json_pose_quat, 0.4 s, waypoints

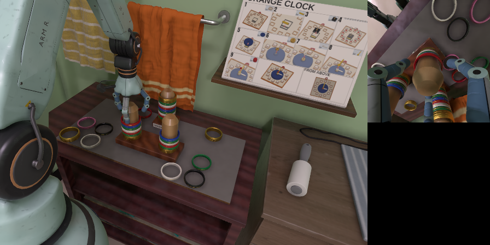R 419 54 908, 0 0 -100, 95 33 0, 84, tips 0 -51 146, 43 25 146, -43 25 147. Base. Camera -165 -337 1411, 75 24 -62, 36 -93 8
{"arm": {"position": [0.419, 0.054, 0.908], "rotation": [0.000, 0.581, 0.814, 0.000], "gripper": 0.084, "thumb": [0.000, -0.051, 0.146], "index": [0.043, 0.025, 0.146], "middle": [-0.043, 0.025, 0.147]}, "base": [0.000, 0.000, 0.000]}

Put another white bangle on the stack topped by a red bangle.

{"arm": {"position": [0.393, 0.095, 0.975], "rotation": [0.002, 0.610, 0.793, 0.002], "gripper": 0.085, "index": [0.044, 0.026, 0.146], "middle": [-0.044, 0.025, 0.147]}}
